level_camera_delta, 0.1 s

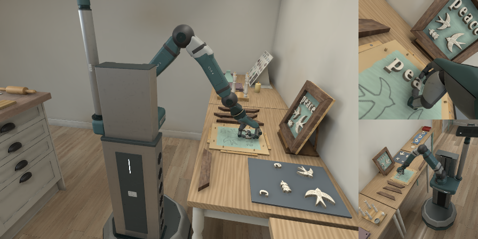R 354 566 984, 0 100 -1, 98 -1 -21, 21, tips 16 22 106, 17 72 108, 6 43 73. Base. Camera 1432, 0 42 91, 100 -1 0

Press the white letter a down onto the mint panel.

R500492500500500500500t500500500i500500500m500500501 B500500500
